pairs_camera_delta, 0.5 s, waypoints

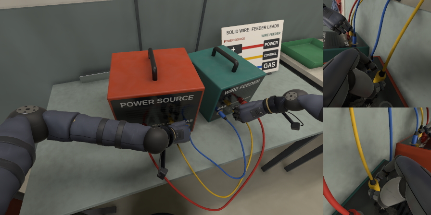R 347 24 701, -8 -10 99, -84 54 -1, 7, tips 17 30 124, 16 60 126, 6 45 63, -10 43 56, -22 42 51. L 52 111 624, -17 6 98, -98 5 -18, 6, tips 15 -33 124, 15 -63 125, 7 -45 63, -10 -43 56, -22 -41 51. Base. Head -6 49. Camera 606, 0 -66 -75

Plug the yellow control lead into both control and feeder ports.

R: position x=-4 y=-5 z=+5 rotation rx=+0.3 ry=-0.1 rz=-0.4 grip=-7 thumb thumb_x=+2 thumb_y=+30 thumb_z=-12 index index_x=+5 index_y=-31 index_z=-16 middle middle_x=+0 middle_y=+0 middle_z=+0 ring ring_x=+0 ring_y=+0 ring_z=-1 little little_x=+1 little_y=-1 little_z=+0 | L: position x=-1 y=-6 z=+4 rotation rx=+0.4 ry=+0.3 rz=+0.3 grip=-6 thumb thumb_x=+3 thumb_y=-29 thumb_z=-12 index index_x=+6 index_y=+29 index_z=-14 middle middle_x=+0 middle_y=+0 middle_z=+0 ring ring_x=+0 ring_y=+0 ring_z=+0 little little_x=+1 little_y=+1 little_z=+0 | base forward=+0 left=+0 turn_left=+0.0
